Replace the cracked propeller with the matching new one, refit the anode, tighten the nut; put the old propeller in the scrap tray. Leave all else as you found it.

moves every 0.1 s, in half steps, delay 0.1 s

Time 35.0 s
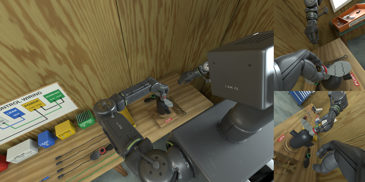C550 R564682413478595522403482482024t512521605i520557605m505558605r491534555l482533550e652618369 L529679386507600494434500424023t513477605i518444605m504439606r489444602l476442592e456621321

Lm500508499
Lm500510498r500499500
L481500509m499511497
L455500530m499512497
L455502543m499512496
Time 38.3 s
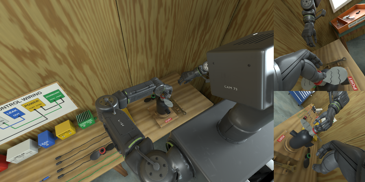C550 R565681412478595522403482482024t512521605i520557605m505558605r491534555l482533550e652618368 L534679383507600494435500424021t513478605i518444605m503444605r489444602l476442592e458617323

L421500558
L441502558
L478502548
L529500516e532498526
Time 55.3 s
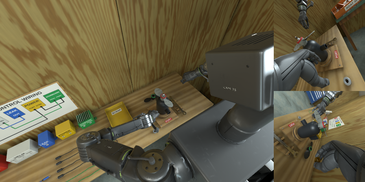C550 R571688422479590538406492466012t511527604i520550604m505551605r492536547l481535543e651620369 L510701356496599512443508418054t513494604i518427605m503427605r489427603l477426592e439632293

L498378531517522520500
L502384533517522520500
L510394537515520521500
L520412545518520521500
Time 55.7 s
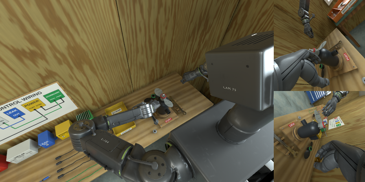C550 R571688422479590538406492466012t511527604i520550604m505551605r492536547l481535543e651620369 L510683362488597522433508426054t513494604i518427605m503427605r489427603l477426592e438621298

Rt501510498i499497500 L533432552519524523500
L546456563521526525500
L561480570522526526500e559478583
L571498577523526528500
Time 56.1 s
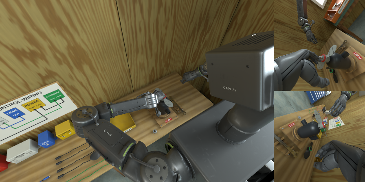C550 R571688422479590539406493466012t511527605i519551605m505552605r492536547l481535543e651620369 L516671372479591535422506437054t513494604i518427605m503427605r489427603l477426592e442611307

L579508581523528528500
L568508566519524523500
L543506538
hold
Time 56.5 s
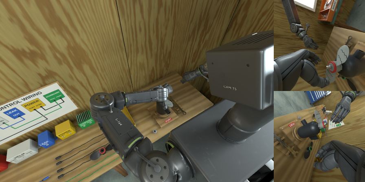C550 R571688422479590538406492466012t511527605i519551605m505552605r492536547l481535543e651619369 L529672387471582550413499451054t513494604i518427605m503427605r489427603l477426592e457610323

hold
hold
hold
hold
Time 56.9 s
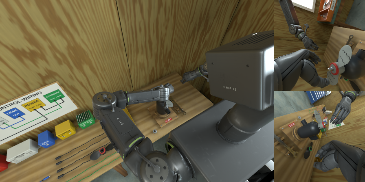C550 R570688422479590539406493466012t511527605i519551605m505552605r492536547l481535543e651619369 L529672387471581551413500451054t513494604i518427605m503427605r489427603l477426592e457611323

hold
L499500498
Rt502510497
hold
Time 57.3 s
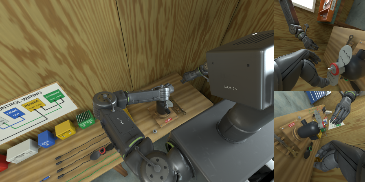C550 R571688422479590538406492466012t512527605i519551605m505552605r492536547l481535543e651619369 L529673387471581551413500451054t513494604i518427605m503427605r489427603l477426592e457611323

hold
hold
L496528505500498500500
L493556510
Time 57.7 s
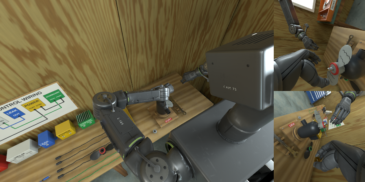C550 R571688422479590538406492466012t512527605i519551605m505552605r492536547l481535543e651619369 L529673387471581551413500451054t513494604i518427605m503427605r489427603l477426592e457611323

L491568511
L495558506502498499500e511542502
L498544501
L500536497
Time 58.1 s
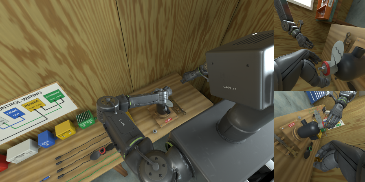C550 R570688422479590538406492466012t512527605i519551605m505552605r492536547l481535543e651619369 L528683389471581550413500450054t513494604i518427605m503427605r489427603l477426592e459618324

L499522496
hold
hold
Lt500496500i500503500m500503500r500502500l500501500
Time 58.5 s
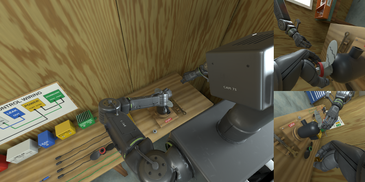C550 R571688422479590538406492466012t512527605i519551605m505552605r492536547l481535543e651620369 L528687389471581550414500450054t513494604i518427605m503427605r489427603l477426592e459622323

Rt500509497 Lt500494500i500505500m500505500r500505500l500503500
Li500505500m500505500l500502499
Lt500495500i500505500m500505500r500505500l500500499
Lt500496500i500505500m500505500r500505500l499498498
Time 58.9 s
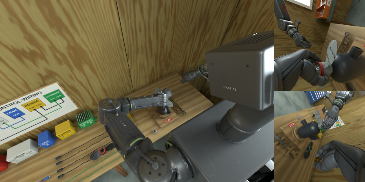C550 R571688422479590538406492466012t512527605i519551605m505552605r492536547l481535543e651620369 L528687389471581550414500450043t513489604i518433605m504433605r489432603l478432593e459622323

Lt499496500i500505500m500505500r500505500
Lt499496500i500505500m500505500r500506500l499494498
Lt500496500i499500500m500505500r500506500
Lt500501500i500501500m499500500r500506499
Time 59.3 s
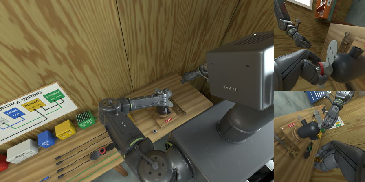C550 R571688422479590538406492466012t512527604i519551605m505552605r492536547l481535543e651620369 L528687389471581550414500450036t513486604i518436606m504437605r489438603l477427592e459622323

Lt501484497i500509498m500503499l500502501
Lt503468490i500518496m500508498
Lt505458482i499524493m501512496l500503501
Lt505460482
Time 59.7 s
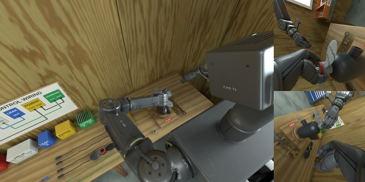C550 R571688422479590538406492466012t512527604i519551605m505552605r492536547l481535543e651620369 L528687389471581550414500450032t512482604i518437605m503438605r489442602l477427592e459622323

Lt505460481i498526491m501514495r500502500
hold
hold
hold
L502492499
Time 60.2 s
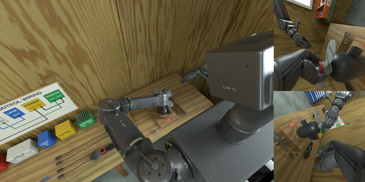C550 R571688422479590538406492466012t512527604i519551605m505552605r492536547l481535543e651620369 L528687389471581550414500450031t512481604i516437605m503438605r489444602l477428592e459622323

L500486500
L500480500
L500476497
L500468497
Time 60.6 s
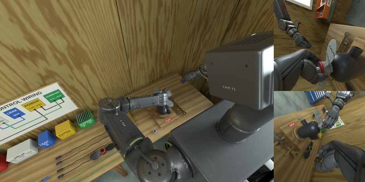C550 R570688422479590538406492466012t512527604i519551605m505552605r492536547l481535543e651620369 L528686389471582550413500450031t513482604i517437605m504438605r489444602l477428592e459621323

L500462497
L502454499
L502444496
L504454495t500461481
